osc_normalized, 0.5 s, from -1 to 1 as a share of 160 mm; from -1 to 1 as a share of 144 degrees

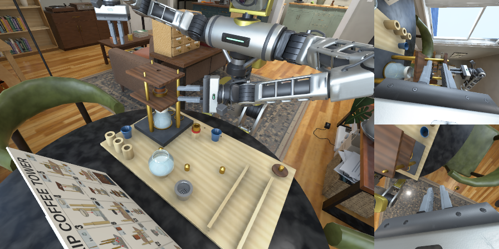R 386 -370 1103, 0 0 -100, 66 -75 0, 17. L 411 -13 1012, 49 -86 -11, -12 -19 97, 24. Base. Camera 792 312 1296, -61 -47 -64, -64 77 4

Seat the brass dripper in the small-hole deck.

[0.000, 0.000, 0.000, 0.000, 0.000, 0.000, 0.68, -0.039, 0.257, -0.420, 0.252, -0.138, -0.159, 0.11, 0.000, 0.000, 0.000]
